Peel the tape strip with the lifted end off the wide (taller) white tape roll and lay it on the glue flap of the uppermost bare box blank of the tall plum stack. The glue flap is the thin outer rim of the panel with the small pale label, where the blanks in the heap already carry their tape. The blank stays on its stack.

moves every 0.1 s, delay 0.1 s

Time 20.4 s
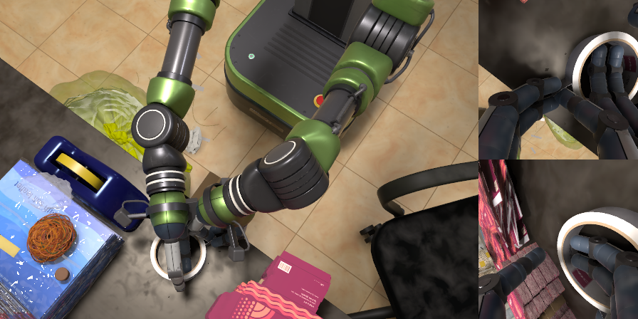C570 R477703267510568427491573567027t500478646i512521647m488521647e487656402 L490705284477596481403475491000t500504645i512494646m488495646e563680366

hold
hold
hold
Li500503499
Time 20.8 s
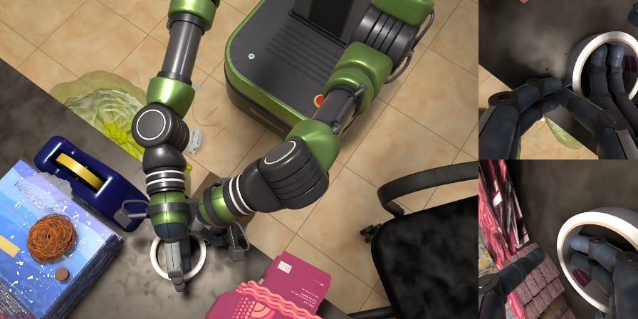C570 R477703267509568427491573567027t500478646i512521647m488521647e487656402 L490705284477596481403475491000t500504645i512495646m488495646e563680366

L500499502t500495497i500505498m500505498
L500499504t500492496i500507497m500506497
L501499508m500507497
L502499511t500492496
L502499514
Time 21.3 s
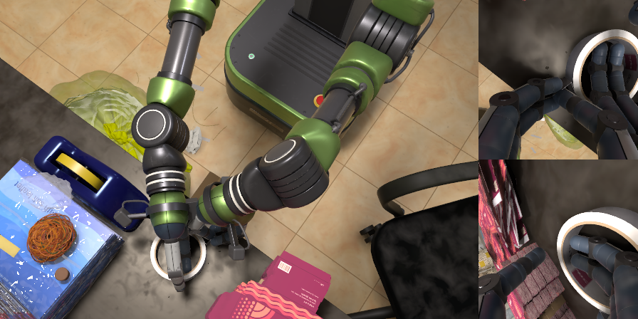C570 R477703267509568427491573567027t500478646i512521647m488521647e487656402 L490705285477596481403476491000t500503644i512496646m488496645e564681367

L502499516
L501499518i500507497m500507497
L501499519t500492496
L501499519500499500500
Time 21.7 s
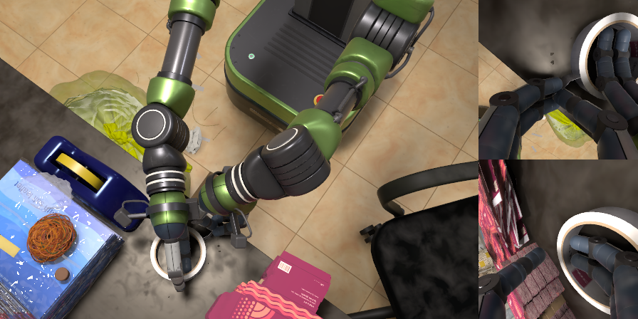C570 R477703267509568427491573567027t500478646i512521647m488521647e487656402 L491705290477596481403475491000t500502644i512496646m488496645e565684371

Ri500499499m500500499 L501499519t500491496i500507497
L500499518500498500500
L499499518m500508497
L498499517t500491495i500508496
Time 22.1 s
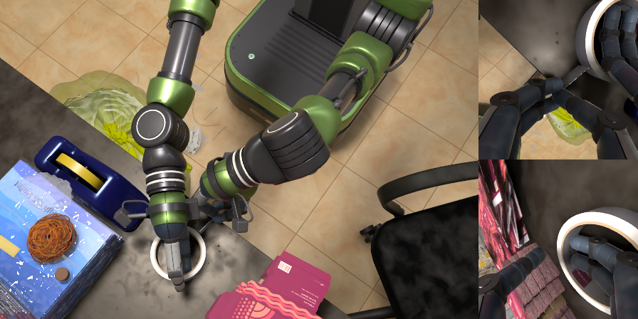C570 R477703267510568427491573567027t500478646i512521646m488521646e487656402 L491705295478596481404475490000t500502644i512496646m488496646e566686375

L497499515500499499500m500509496
L497499514500498499500t500490495i500509496
L497499514t500490495
L499499513m500509496
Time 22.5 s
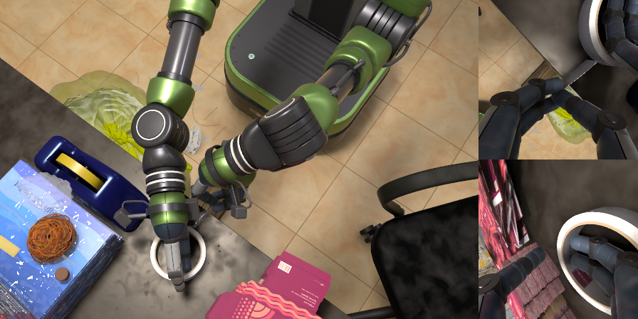C570 R477703267510568427491573567027t500478646i512521646m488521646e487656402 L490705300478596481404476488000t500502644i512497646m488496646e567688378

Ri500498500 L504499513
L510497515
Rm500500501 L515492517
L516490515
